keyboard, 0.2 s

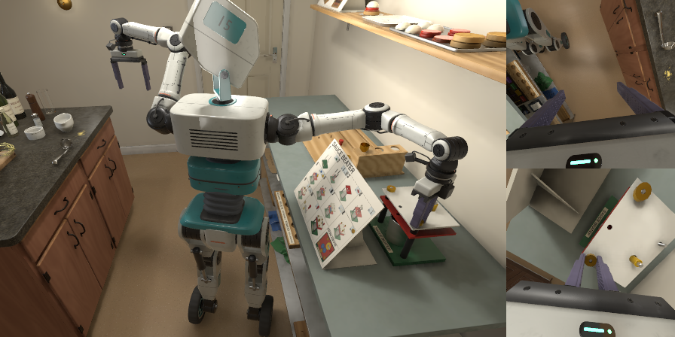R 510 648 659, 0 100 0, 84 0 54, 27. L -561 452 1355, 0 100 0, -98 0 18, 128. Base. Camera 835, 0 56 83, 100 1 0

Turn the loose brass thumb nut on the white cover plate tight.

R> z15
